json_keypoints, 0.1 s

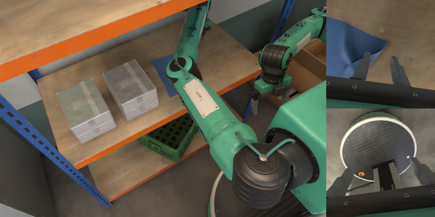R 283 -69 688, -25 -1 -97, -20 -98 7, 110. L 753 -63 666, 8 -1 -100, -7 -100 1, 39. Camera 5 480 1412, 54 -23 -81, -49 -87 -7
{"right": {"points": [313.1, -67.9, 804.2, 295.9, -5.9, 683.9, 269.9, -133.0, 692.3]}, "left": {"points": [743.2, -61.8, 786.1, 751.1, -92.4, 666.7, 755.4, -34.0, 666.3]}}

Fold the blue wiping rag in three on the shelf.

{"right": {"points": [313.2, -67.8, 804.2, 296.0, -5.9, 683.7, 269.9, -133.0, 692.4]}, "left": {"points": [745.2, -62.4, 783.8, 750.9, -93.3, 664.3, 759.1, -35.3, 664.1]}}
